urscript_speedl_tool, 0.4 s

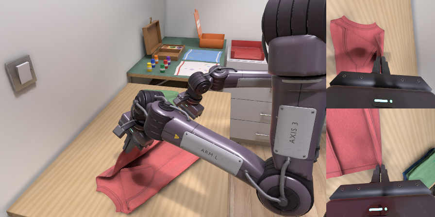R 71 548 825, -27 94 20, -66 -34 67, 3. L -119 480 574, -39 89 21, -63 -43 64, 3. Base. Camera 595, -1 51 86, 100 1 0

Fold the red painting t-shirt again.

speedl(in_tool([0.001, -0.025, -0.001, -0.13, -0.02, -0.01]), a=5) # right
rq_move(255) # right
speedl(in_tool([-0.003, -0.093, 0.016, -0.17, 0.01, -0.02]), a=5) # left
rq_move(249) # left
set_base([0.000, 0.000, 0.000])
